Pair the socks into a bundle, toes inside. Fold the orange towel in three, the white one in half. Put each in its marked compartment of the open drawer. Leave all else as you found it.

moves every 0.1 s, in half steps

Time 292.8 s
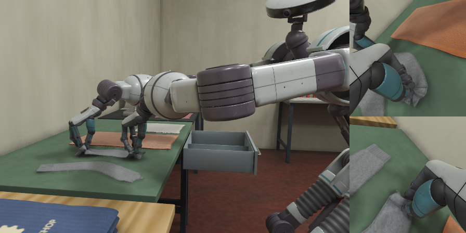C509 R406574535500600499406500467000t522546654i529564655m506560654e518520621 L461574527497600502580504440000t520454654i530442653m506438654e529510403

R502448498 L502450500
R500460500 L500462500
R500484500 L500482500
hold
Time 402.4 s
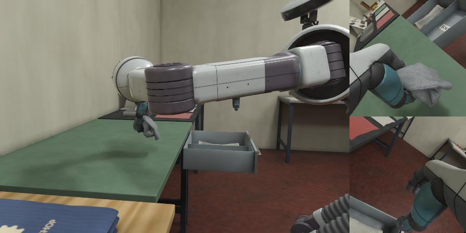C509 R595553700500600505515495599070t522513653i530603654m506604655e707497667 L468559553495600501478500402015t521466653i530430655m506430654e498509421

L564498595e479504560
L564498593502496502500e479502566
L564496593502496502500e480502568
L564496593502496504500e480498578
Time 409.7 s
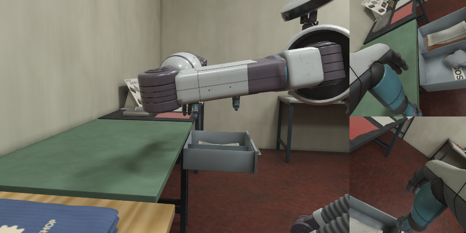C509 R595553700500600505515495599070t522513653i530603654m506604655e707498667 L520549584500600499522499403100t521502654i530381654m506382655e491512450

hold
hold
hold
hold
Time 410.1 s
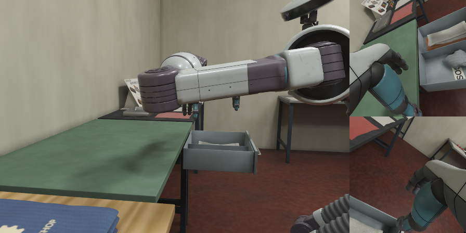C509 R595553700500600505515495599070t522513653i530603654m506604655e707498667 L520549584500600499522499403100t521502654i530381654m506382655e491512450

done
